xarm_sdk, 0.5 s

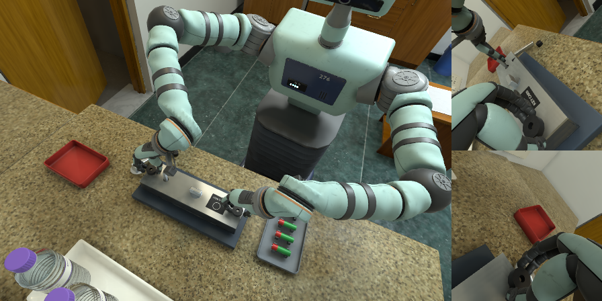R 628 -257 81, 0 1 -100, 31 -95 0, 27, tips 12 19 105, 20 58 105, 6 58 105. L 598 7 83, 0 1 -100, -12 99 1, 27, tips 13 -20 104, 20 -59 105, 6 -59 105. Base. Camera 852 72 646, -56 -27 -79, -52 85 8
right.set_servo_cartesian([627.6, -257.3, 81.0, -179.8, -0.3, 18.0])
right.set_gripper_position(287)
right.move_thumb(12.5, 18.5, 104.8)
right.move_index(20.4, 58.2, 105.3)
right.move_middle(5.6, 58.4, 105.1)
left.set_servo_cartesian([598.4, 7.1, 82.5, 179.6, 0.1, -173.2])
left.set_gripper_position(285)
left.move_thumb(12.7, -19.6, 104.1)
left.move_index(20.4, -59.2, 104.7)
left.move_middle(5.6, -59.2, 104.9)
base.move(0.0, 0.0, 0.0)

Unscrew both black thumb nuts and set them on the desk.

right.set_servo_cartesian([626.9, -256.2, 82.3, -180.0, 0.3, 4.5])
right.set_gripper_position(73)
right.move_thumb(13.9, 35.5, 100.3)
right.move_index(19.1, 51.3, 103.9)
right.move_middle(5.2, 51.5, 102.7)
left.set_servo_cartesian([597.5, 5.1, 83.3, 180.2, 0.2, -187.0])
left.set_gripper_position(75)
left.move_thumb(13.8, -33.3, 100.9)
left.move_index(19.3, -53.3, 103.8)
left.move_middle(5.2, -52.1, 103.1)
base.move(-0.1, 0.0, 0.0)
